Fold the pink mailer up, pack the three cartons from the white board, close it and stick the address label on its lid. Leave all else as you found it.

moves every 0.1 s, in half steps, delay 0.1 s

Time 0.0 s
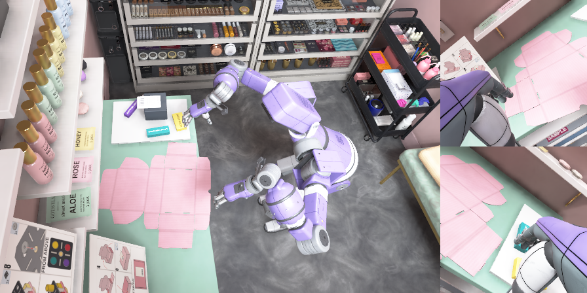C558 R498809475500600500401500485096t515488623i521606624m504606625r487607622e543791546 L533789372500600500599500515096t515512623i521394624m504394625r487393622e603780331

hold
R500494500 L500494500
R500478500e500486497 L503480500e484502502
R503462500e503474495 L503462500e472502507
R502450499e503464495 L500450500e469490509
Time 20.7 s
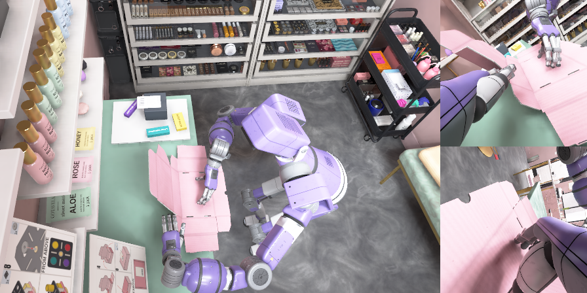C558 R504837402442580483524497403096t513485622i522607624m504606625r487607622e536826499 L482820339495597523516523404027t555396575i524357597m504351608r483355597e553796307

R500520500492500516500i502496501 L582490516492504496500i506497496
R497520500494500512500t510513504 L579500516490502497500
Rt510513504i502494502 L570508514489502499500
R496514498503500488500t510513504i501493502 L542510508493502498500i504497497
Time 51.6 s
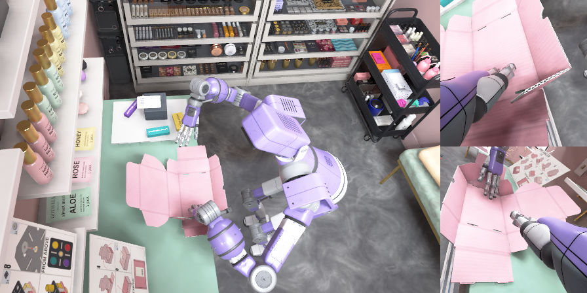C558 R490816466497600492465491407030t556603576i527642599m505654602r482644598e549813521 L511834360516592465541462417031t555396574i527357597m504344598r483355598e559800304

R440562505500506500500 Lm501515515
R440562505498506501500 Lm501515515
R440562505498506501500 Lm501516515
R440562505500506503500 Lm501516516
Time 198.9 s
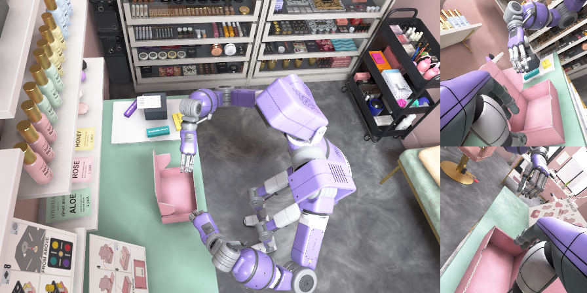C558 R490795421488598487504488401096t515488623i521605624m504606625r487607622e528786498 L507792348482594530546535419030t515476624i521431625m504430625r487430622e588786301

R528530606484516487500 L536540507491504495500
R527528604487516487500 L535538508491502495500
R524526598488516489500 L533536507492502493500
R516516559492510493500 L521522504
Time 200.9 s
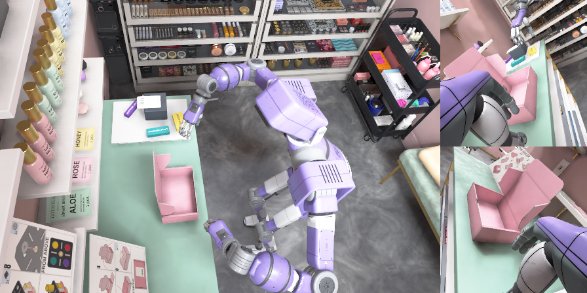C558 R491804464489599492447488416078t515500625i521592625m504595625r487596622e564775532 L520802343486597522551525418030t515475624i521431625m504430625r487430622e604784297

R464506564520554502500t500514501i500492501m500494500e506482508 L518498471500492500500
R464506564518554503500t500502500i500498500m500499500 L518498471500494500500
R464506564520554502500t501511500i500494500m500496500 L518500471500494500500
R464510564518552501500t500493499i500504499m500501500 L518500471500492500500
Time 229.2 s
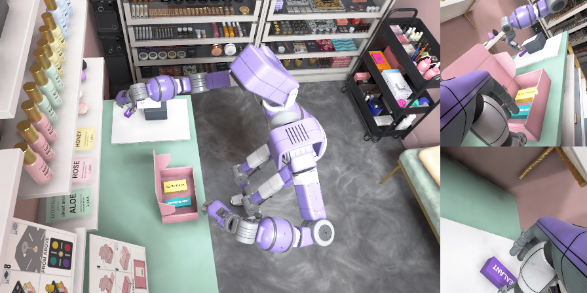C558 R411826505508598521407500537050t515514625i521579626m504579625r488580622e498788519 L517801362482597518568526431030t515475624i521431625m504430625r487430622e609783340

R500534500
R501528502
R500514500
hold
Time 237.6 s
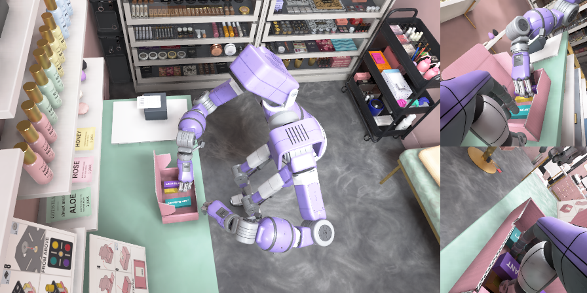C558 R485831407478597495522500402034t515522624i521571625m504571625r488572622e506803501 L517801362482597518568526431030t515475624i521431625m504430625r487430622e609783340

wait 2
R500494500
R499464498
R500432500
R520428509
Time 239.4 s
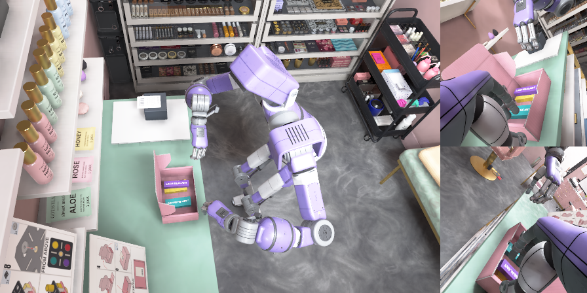C558 R498799431478597495522500402034t515522624i521571625m504571625r488572622e501794516 L517801362482597518568526431030t515475624i521431625m504430625r487430622e609784340

B494505494
B484513485
R504498499 B474522475
B467527469
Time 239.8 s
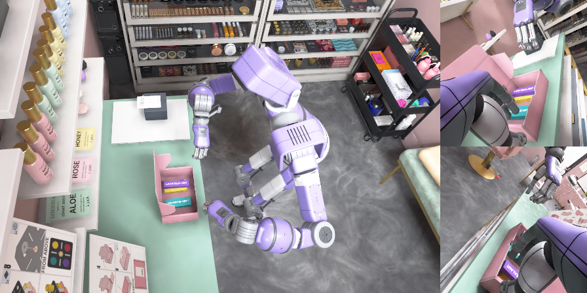C558 R502800432478598495519499402034t515522624i521571625m504571625r488572622e506794516 L519801362483597519565525429030t515475624i521431625m504430625r487430622e610783338

B466528468
B470525471
B478518479
B490508490
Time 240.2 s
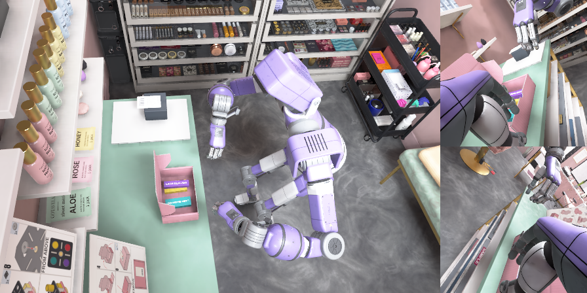C558 R517799432477597498510500400034t515522624i521571625m504571625r488572622e529794517 L528801361484597520558526423030t515475624i521431625m504430625r487430622e616783329

hold
hold
hold
hold
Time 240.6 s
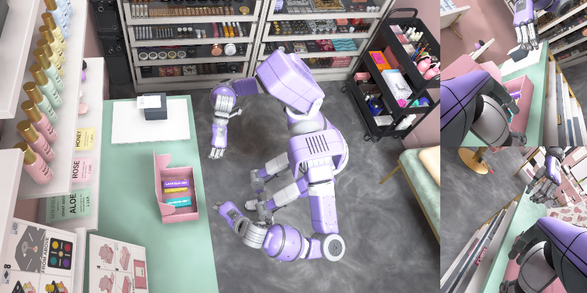C558 R518800432478597498509500400034t515522624i521571625m504571625r488572622e533794516 L528801361485597520558525422030t515475624i521431625m504430625r487430622e617784327

hold
hold
hold
R483500504490518485500t500496500i500504500m500504500r500504500 L485500497511488488500t500504500i500496500m500496500r500496499
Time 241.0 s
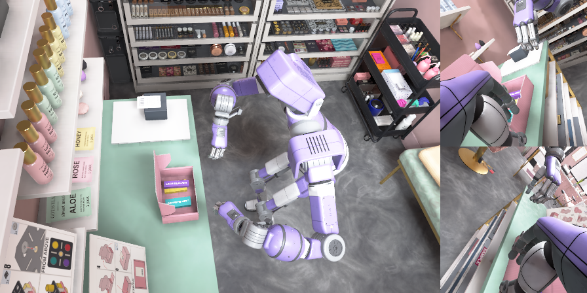C558 R518799432478597498509500400034t515522624i521571625m504571625r488572622e532794516 L528801361485597520558525422030t515475624i521431625m504430625r487430622e617783327

R467500506479538468500t500493500i500507500m500507500r500507500 L471498492522476480500t500509500i500491500m500491500r500491499
R459500507476544460500t500494500 L464498493527474476500
R459500507476544460500 L465498495527474476500r500495500
R461502508477544462500 L465498492527472476500
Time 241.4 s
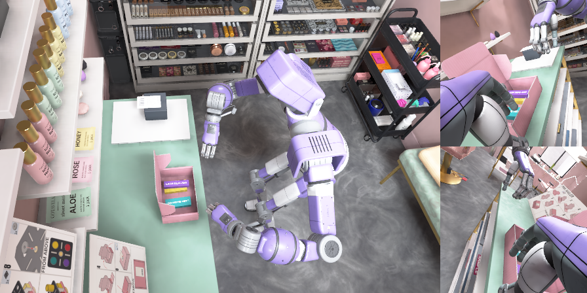C558 R512799433499599486481486403047t515516624i521578625m503578625r488578622e536797519 L523801360495594534573527437046t515483624i521423625m504422626r487421621e613781326

R462502510477544462500 L465500492527472476500
R462502510477544462500 L465500492527472476500
R463504509477542465500 L467500493525472477500
R463504509476544463500 L467500493525472477500
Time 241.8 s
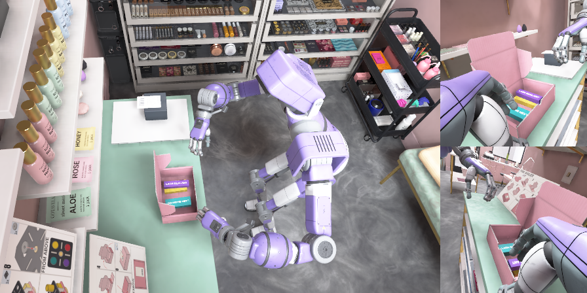C558 R504799434519592466446481418048t515515624i521578625m503578625r488579622e542802521 L516800360503585552589522459047t514484624i521422625m504422625r487421621e607780325

R463504509477544462500 L467500493527472476500
R463504509477544462500 L468500495527474476500
R465504507479544463500 L469502494525474477500
R468504508479544463500 L469502494525472477500
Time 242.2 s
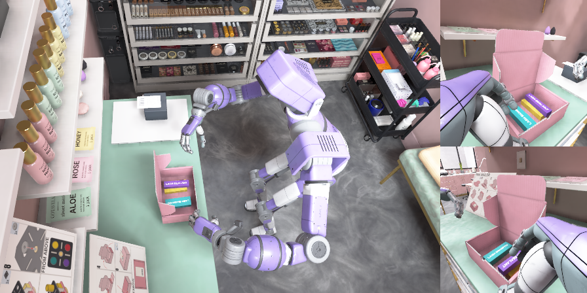C558 R497800435529576442418489445048t515515624i521578625m503578625r488579622e548807520 L508800359506572569598510482047t514484624i521422625m504421625r487421621e602782326

R465504507477542465500 L465500492525472477500
R453504502482534471500 L453500492521480481500
R433502497487524477500 L436502490514486486500
R413502490493514488500 L415502486507490492500
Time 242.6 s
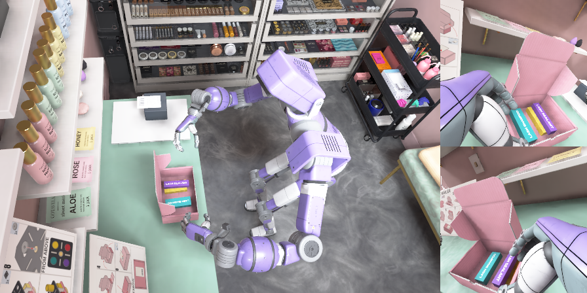C558 R487800436526559424405504471048t515515624i521578625m503578625r488579622e551811517 L499800358503558581600495500047t514484624i521422625m504421625r487421621e596783327

R401502484 L399502483502496499500
R398500484 L395500484
R401498482 L400500487
R437500479 L434500501
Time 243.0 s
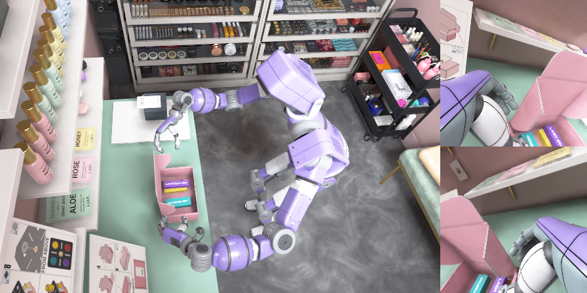C558 R465800433526556421404508474048t515515624i521578625m503578625r488579622e539805508 L477800355502556583600493502047t515484624i521422625m504421625r487421621e574784334

R473500476 L467498516
R492498473 L482500522
R493498475 L485500520
R495500484 L490500513
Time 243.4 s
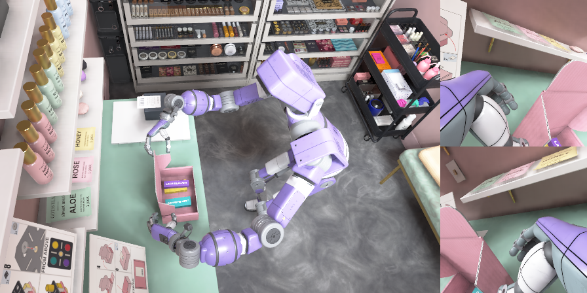C558 R459800427525557422404507474048t515515624i521578625m503578625r488579622e533800502 L470800358502557582600493502047t515484624i521422625m504421625r487421621e563782339

hold
R500500500 L500500500
R500500500
R500500497t500504500i500498500m501497500r500497500 Lt500496500i500502500m500503500r500503500
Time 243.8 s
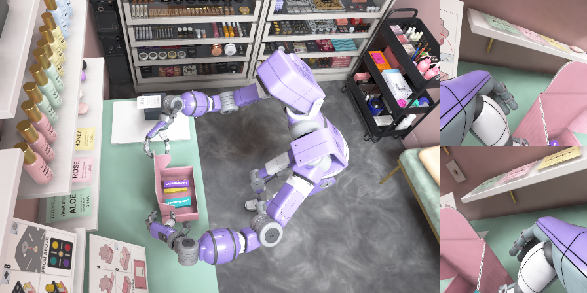C558 R458800426525557422404507474048t515515624i521578625m503578625r488579622e533800501 L469800359502557582600493503047t515484624i521422625m504421625r487421621e562782340

R507500489t500506500i500495500m501495500r500495500 L500500510t500494500i500505500m500505500r500505500
R512500480m500495500r500495500 L503500520m500505500
R514498476t500504500i500496500m500495500r500495500 L504500525t500496500i500504500m500505500r500505500
R513498474t500504500i500496500m500495500r500495500 L504498525t500496500i500504500m500505500r500505500
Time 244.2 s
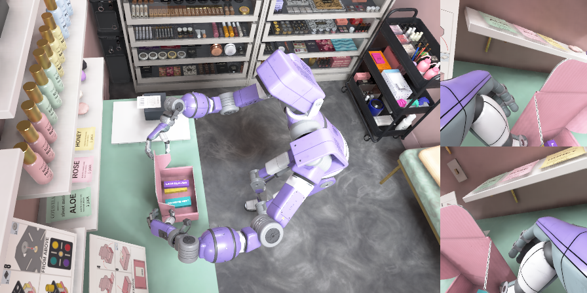C558 R460800423525557422404507474038t515521624i521574625m504573625r488574622e533800500 L469800362502557582600493503037t514479624i521427625m504426625r487425621e563783340

R506498475i500496500m500495500r500495500 L497498522500500497500i500504500m500505500r500505500
R500498477500500497500t500504500i500501500m500495500r500495500 L491498520t501496500i500499500m500505500r500505500
R495498478t501504500m500495500r500495500e488488494 L488498520t501496500m500506500r500505500
R495498478t501505500m500499500r500495500e489486499 L489498519500500497500t501495500m500501500r500505500
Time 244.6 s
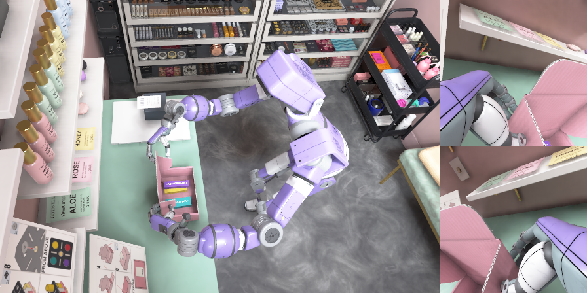C558 R461799418526557422404508474031t514524624i521572625m504567625r488568622e533800497 L468799367502557582600492503031t514476624i521429625m504432626r487432621e563784341

R495500481t501505500m500501500r500495500e492490493 L491498517t501499500i501500500m500501500
R498500481t501505500r500495500e494494489 L491500517t502494499i500504500m500501499
R499500480t500505500r500495500e494496492 L492502516
R499500480t500505500r500495500e493494495 L492500516t502493498i500505499m501503499r500502500
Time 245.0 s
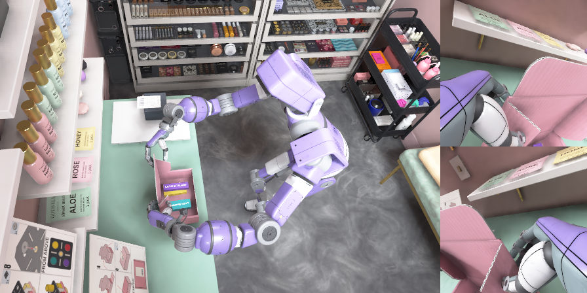C558 R460799414526557422404508474027t515528625i521573625m504568625r488561622e531798496 L466799370503557582600491502026t514473624i521429625m504435625r487436621e561784342

R499500486t500506500r500495500e493492501 L493500511t502493498i500504499m501503499
R497500492t501506500r500495500e494492505 L494500505t501493498i500504499m500504499r500502500
R498502497499502498500t501506499r500495500e497494502 Lt501496500i500502500
R498502497t501507499r500495500e499496498 L497500502t501496500i500502500
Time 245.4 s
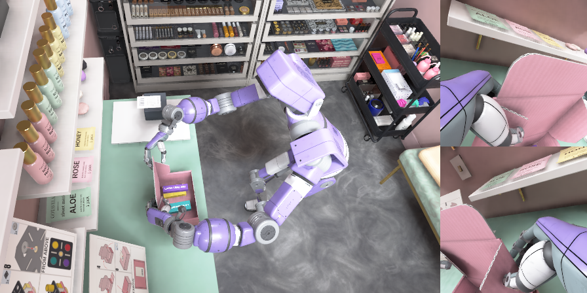C558 R459799412526557422404508474022t514533625i521573625m504568625r488555622e529796496 L465799372503557582600491503016t515467622i521435624m504437624r487438621e560784343

R498500497500500500500e498498497 Lt501499500i500500501
R500500497 Lt501497499i500501500
Rt501505500 Lt501495498i500502499m501503499
Lt500497499i500501499m500502500
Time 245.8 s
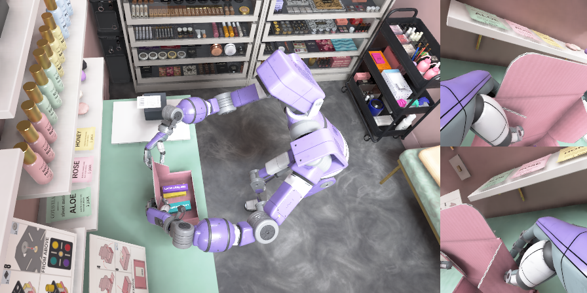C558 R459799412526556422404509475018t514537625i521573625m504568625r488551622e529796496 L465799372503557582600491503014t515466623i521436625m504438624r487438621e560784344

Rt501505500 Lt500498500i500501500m500503500r500501500
Rt501505498i500498500m500498499r500514500 Lm500503500r500502500
Rt501507497i500497500m500497499
Rt501508497i500496500m500496499r500510500 Lt501497499i500501500m500503499r500502500
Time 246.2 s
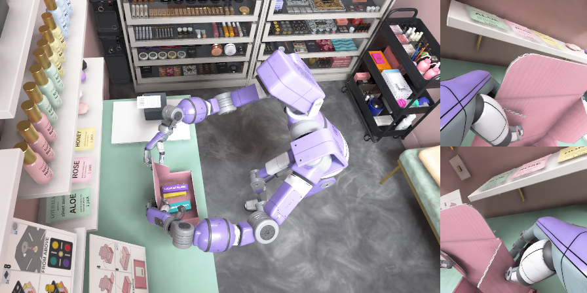C558 R459799412526556422404509475015t514540625i521572625m504568625r487558622e529796496 L465799372503557582600491503012t515465623i521437624m504439625r487439621e560784343

Lt501494499i500502500m500504499
Lt501494498i500502499
Rt502505499i500498500m500497500 Lt501496499
Rt502505498i500497499 Lt501495498i500502499
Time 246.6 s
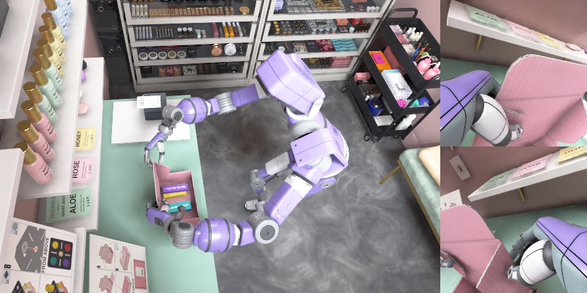C558 R459799412526556422404509475009t514544623i521570625m504566625r488564622e529796496 L465799372503557582600491503008t515463622i521439624m504440624r487441621e560784343

Rt501502499i500498499m500498499r500501500 Lt500496499
Rt501490501i500502500m500503500r500505500 Lt501494498i500502500m501504499
Rt501478502i500505501m500508500r500510500 Lt501492497i500503499m501504498
Rt501475502i500506501m500509501r500510500 Lt501496499i500501500m500503499
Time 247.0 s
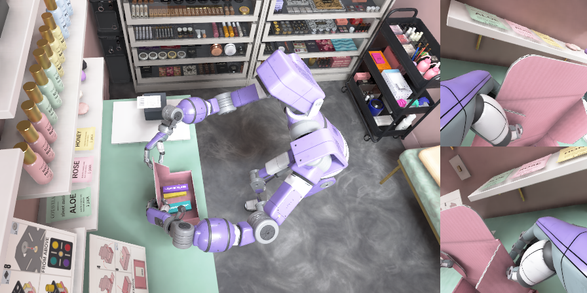C558 R459799412526556422404509475012t514541623i521570625m504567625r487567622e529796496 L465799372503557582600491503008t515463622i521439624m504441624r487441621e560784343

Rt501479500m500506500 Lt500494499i500502500m500505499r500502500
Rt501485499
Li500503499
Lt501492498i500504499m500506498r500502500
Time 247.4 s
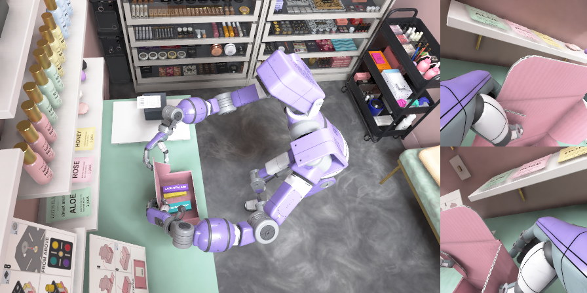C558 R459799411526556422404509475044t515515624i521575626m504574625r487575622e529796496 L465799372503557582600491503007t515463623i521440624m504441625r487442622e560784343

hold
R502500496500498500500t500501500 Lr500502499
R503500495502496499500t500502500 Lt501489496i500504499r501503499
R503500495502496499500t500504500 Lt501487495i499505498m501506497
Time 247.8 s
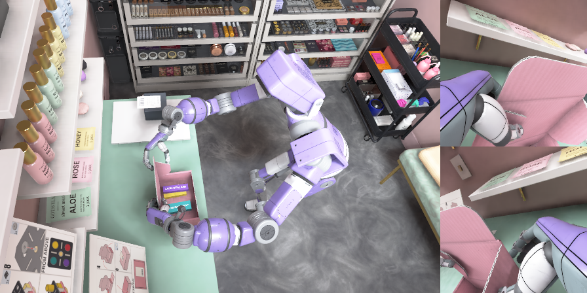C558 R459799411527556422404509474046t515513624i521575626m504575625r487575622e529796496 L465799372503557582600491503007t515463623i521441624m504442625r487443622e560784343

R503502495500496500500t500504501 Lt501485494i499506498m501507497
R502502493499496498500t501504501
R502502496499496498500t501504501 Lt501485495
R502500499500498500500
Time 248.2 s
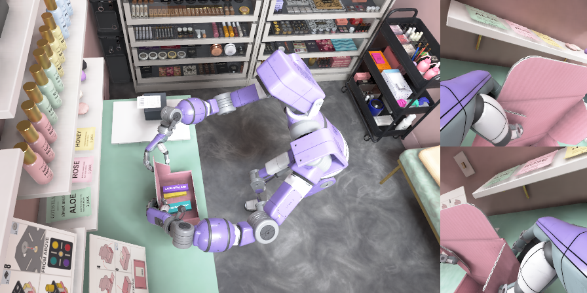C558 R460799410530556423405510471043t515517625i521575626m504575625r487575622e528795495 L465799372503557582600491503006t515463623i520441624m504442625r488443622e560784343

R500500500t500503500
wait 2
Rt500502499
R499500498t500505499i500496500m500497500r500496500
R498500494t500506500i500494500m500495500r500494500
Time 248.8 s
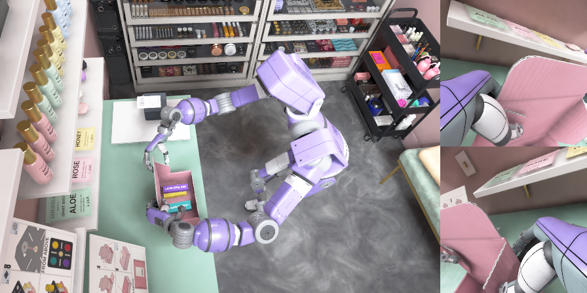C558 R460799410530556423405510470040t515519625i521575626m504575625r487575622e528795494 L465799372503557582600491503006t515463623i520441624m504442625r488443622e560784343

R497498490t500504500i500494500e493490501
R497498487t500504500m500495500r500494500e491486502
R497498487t501500500i500500499m500495500r500494500e492488499
R497500487m500495500r500494500
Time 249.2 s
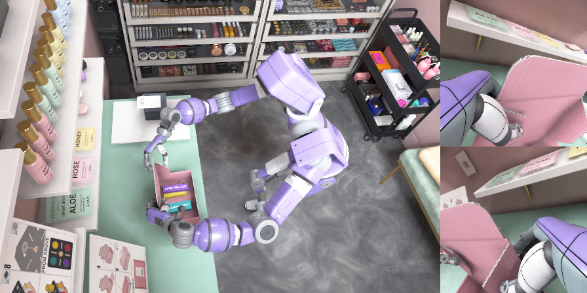C558 R460799408530556423405510470032t514522625i521569626m504569625r487569622e527793494 L465799372503557582600491503006t515463623i520441624m504442625r488443622e560784343

R496500488t501501500i500499500m501500500r500499500 Lt500489496i500505498m500506498
R497500487t501511498i500494499m500500499r500498499 Lt500487495i500506498m500507497r500503499
R497500490t502512498i500493499m500499499r500497499 Lt501486495
R497500492t502508499i500496500m500499500r500498499 Li500507498m500508497
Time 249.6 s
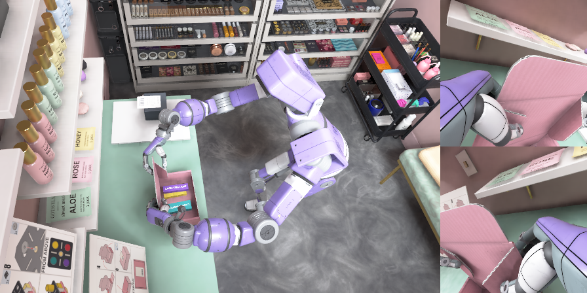C558 R459799405530556423405510470029t514523624i521567625m504567625r487565622e526792493 L465799372503557582600491503006t515463623i521441624m504442625r488443622e560784343

R496500495t501506499i500497500m500498500 Lt500489496i500506498m500507498
R498500497t501506499i500497500m500498500 Lt500492497i500504499m500506498r500502499
R498500497t501508498i500496499m500497499 Lt500489497i500505499
Rt501509498i500495499m500497500 Lt500491497i500504499
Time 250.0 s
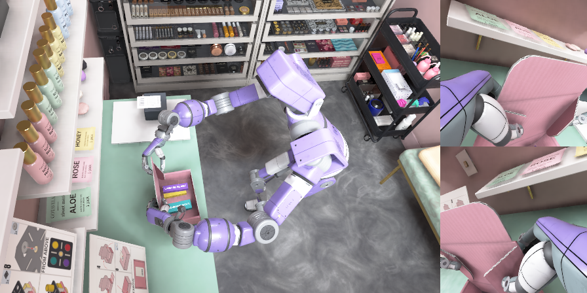C558 R458799404530556423405509470020t514528624i521563625m504565625r487563621e525791491 L465799372503557582600491503006t515463623i521441624m504443625r488444621e560784343

Rt501510498i500494499m500497500 Lt500490497m501505498r500501500
Rt501509498i500494499m500497500 Lt500488496i500505498
Rt501509498i499493498m500496499 Lt500490497i500503499
Rt501509498i499492498m500496499 Lt500488496i500504498m500505498
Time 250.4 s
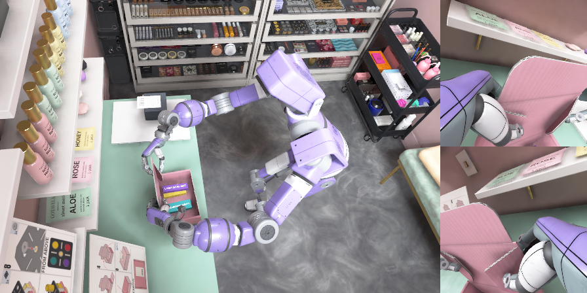C558 R458799404530556423405509470013t515533623i521561625m504562625r487563621e525791491 L465799372503557582600491503006t515464624i521442624m504443625r487444621e560784343

R500500500t500508498m500496499 Lt499490497i500503499
hold
Rt500507498i500494498m500497499
Ri500494498
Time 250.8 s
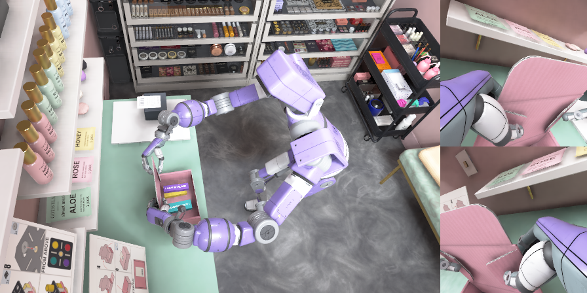C558 R458799404530556423405509470006t515536623i520557624m504558624r487563621e525791491 L465799372503557582600491503007t515464624i521442624m504443625r487444622e560784343

Rt499507498i500494498 Lt499489496
Ri500494498m500497499 Lt499488496i499504499
Lt500486495i499506498r500502499
R504500502499498506500i500494498 L504502502499502506500t500484494i499507497m500506497
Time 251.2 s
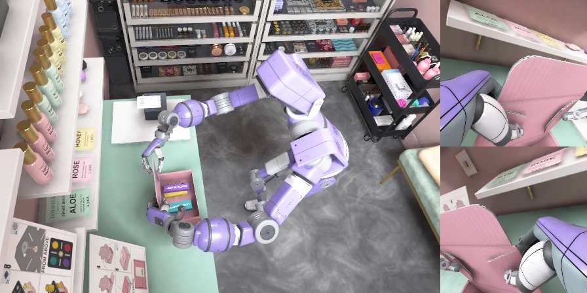C558 R458799404530556423405510470004t515538623i520556624m504557624r487563621e525791491 L465799372503557582600491503006t515464624i521442624m504443625r487444622e560784343

R517502505497496518500t499507498m501498500 L518502503497504518500t500483494i500508497m500507497
R529502508494492528500 L531504506493506526500
R535504508495492532500t499508497i500493498 L536506507491508530500e550526483
R532508508495492532500t499510497i500492498m500497499r500499500 L535508505491510533500
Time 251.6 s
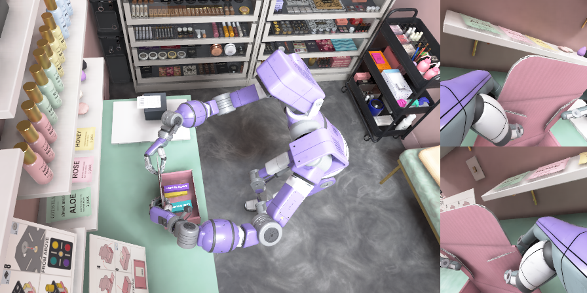C558 R461799405525558423406498467003t515538623i521556624m504556624r487563621e528795494 L468799373498559581600503500006t515463624i521442624m503443625r487445621e565788342

R532510508495490532500t499512496i499491497 L535512505491510533500
R532512508496490531500t499513495i499490496m500496498 L533514507489510532500
R529516508496490531500t499514495i499489496m500495498r500499500 L533518507488508530500
R529518508498492532500 L532522505488508530500
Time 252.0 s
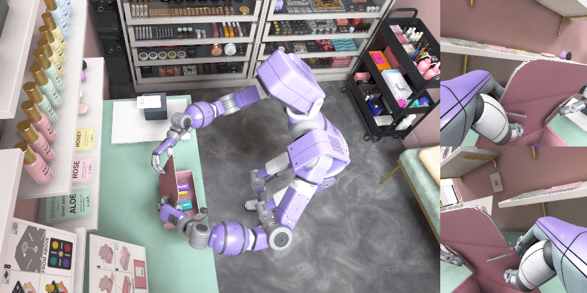C558 R468801406515561422411474462003t515538623i520556625m504556624r487562621e535802500 L475801374489563577596527492006t515463624i521442624m503443625r487445621e575793340

R529520508499492534500r500499500 L532524505488510530500
R526524507499492531500r500499500 L529528505487508528500t498484494m501508497
R525526508499492531500 L528530506487508528500
R521524507501494527500 L524528504487508523500
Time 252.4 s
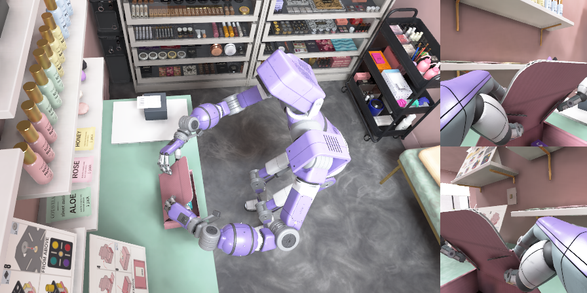C558 R473804407504562421423452458003t515538623i521556625m504556624r487561621e541807505 L481804375476565572586549485006t515462624i521441624m503442625r487444621e584800342

R509516505501496514500 L512520503t498486495i499511496m501510496
Rt498514494r500499500 L501512502496504498500
R498508501
hold
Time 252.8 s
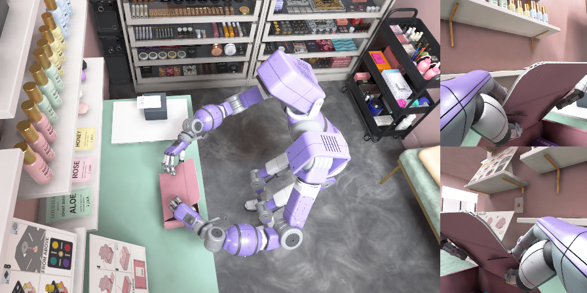C558 R476806408498562421431442456003t515538623i521556625m504556624r487560621e544809507 L484807376470564570579559481007t514462623i521440625m504441626r487444622e588804344

L501510502t499492497i500507498m500507497r500501500
Lt500499500i500501500m500501500r500501500
Lt500501500i500499500m500499500r500499500
Rt497513495i500488495r500499500 L500508500t500502500i500499500m500499500r500499500
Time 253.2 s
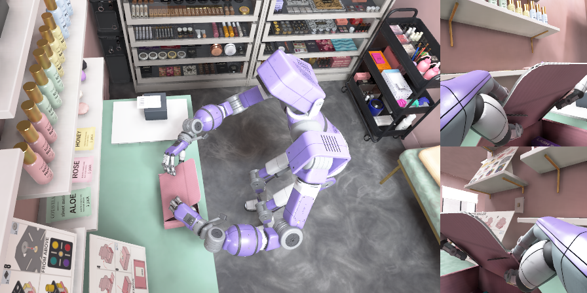C558 R476807408498562421431442456003t515538623i521556625m504556624r487560621e544809507 L484807375470564570579558480009t514463624i522438625m504440626r487443622e588804344

L502508499496502495500t500502500i500499500m500499500r500498499
Lt500501500i500498500m500498500r500498499
R497504502 L505504491t500507500i499493500m500492499r500489500
Rt497515494i499490496r500499500 L512502467t500515499i499485499m500486498r500483499
